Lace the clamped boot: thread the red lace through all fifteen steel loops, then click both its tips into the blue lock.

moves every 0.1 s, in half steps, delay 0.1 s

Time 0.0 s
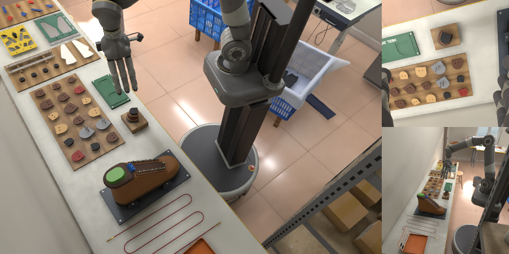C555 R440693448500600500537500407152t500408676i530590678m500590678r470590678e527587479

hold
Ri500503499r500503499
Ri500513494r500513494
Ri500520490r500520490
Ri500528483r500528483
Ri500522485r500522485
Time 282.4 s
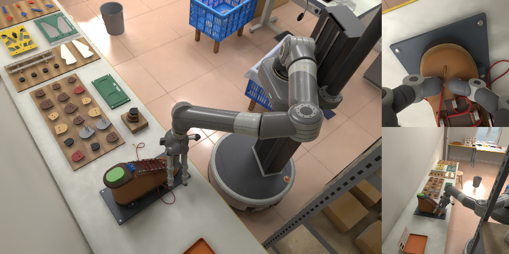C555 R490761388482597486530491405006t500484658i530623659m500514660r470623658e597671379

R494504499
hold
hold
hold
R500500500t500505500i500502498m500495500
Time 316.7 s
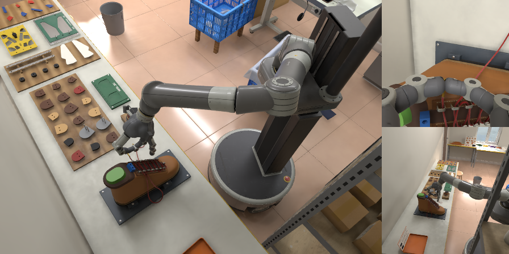C555 R451731380459586468568552553000t500488658i530607670m500508660r470605671e575654389

hold
R500500500
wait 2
R513508520493516493500i500499500m500496498r500499501
R529518541487534484500i500498501r500497502
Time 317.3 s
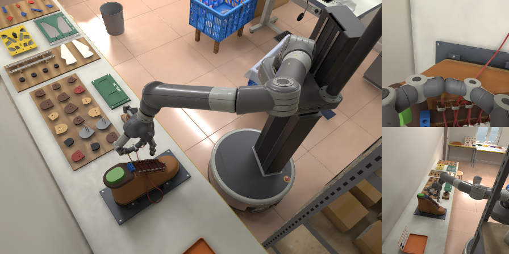C555 R451731380459586468568552552000t500488658i530605671m500508660r470605671e575654389

R543524551486546478500i500497501r500496502e517486496
R555528550483552475500i500497502
R567538544482560473500i500497502r500498501
R576544539484566472500r500499501
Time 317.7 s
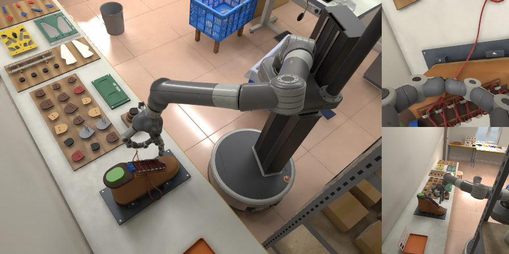C555 R459736390462588471587544521000t500488658i530602672m500508660r470602673e579650389

R580546534485568474500e541486490
R581548533485568474500e538488492
R581546535484568472500e531484496
R580546534484566472500
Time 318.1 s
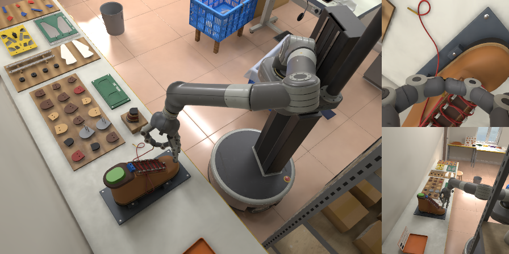C555 R475745397466591477593528475000t500488658i530601674m500508660r470601673e588646387

R571542525485566474500
R560538511488566474500
R532524479490558478500e507496500
R505510449492550481500e504508495
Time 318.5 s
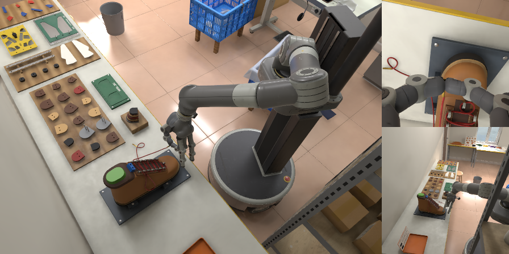C555 R491755403474595481571506430000t500488658i530601674m500508660r470601674e591641388

R493504435495546484500e499508496
R491506439496542486500e496508498
R499516462496528491500
R507524486498512497500
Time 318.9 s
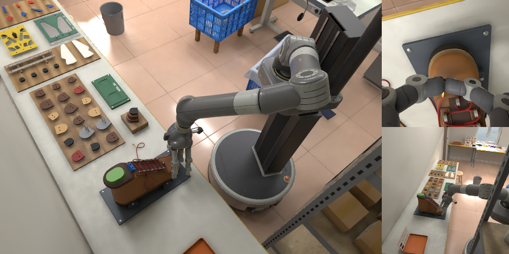C555 R493758391481597485535493407000t500488658i530601674m500508660r470601674e592643387

R511520498
R513514501
R508508502500500500500
hold
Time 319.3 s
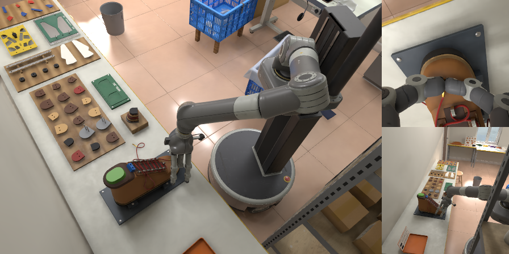C555 R495762389481597486530492405000t500488658i530601674m500508660r470601674e592645386

hold
hold
Rm500497499
Rt500501500m500499500
Rt500499500m500501500
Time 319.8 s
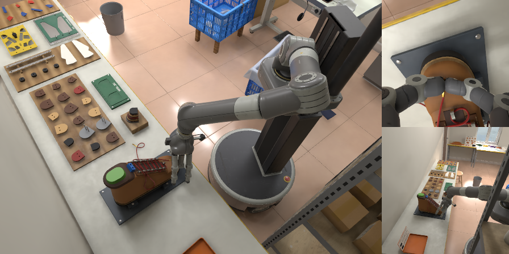C555 R495762389481597486530492405000t500488658i530601674m500508660r470601674e592645386

Rt500497500m500503500
Rt500496500i500506497m500505500r500506497
Rt500497500i500514491r500514491
Ri500515490m500503500r500516489
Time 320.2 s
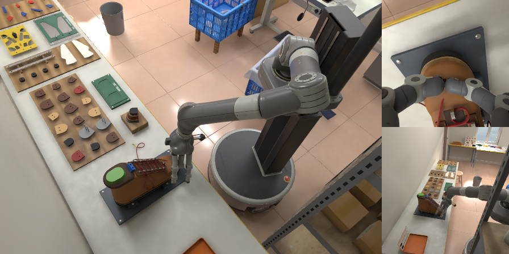C555 R495762389481597486530492405001t500486658i530602673m500510660r470602673e592645386

Ri500514490r500516489
Ri500511491r500511492
Ri500508493r500507495
R497500499
